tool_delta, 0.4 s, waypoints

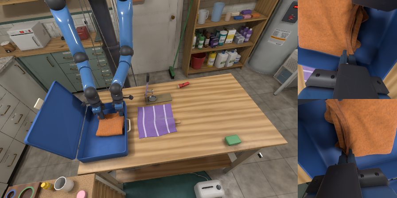R -406 804 548, 2 99 -14, 14 -14 -98, 8. L -268 803 566, -5 99 -15, -14 14 98, 7. Base. Camera 837, -6 75 65, 100 8 0

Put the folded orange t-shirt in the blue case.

R500500503499500500497 L500500501501500500501 B500499500
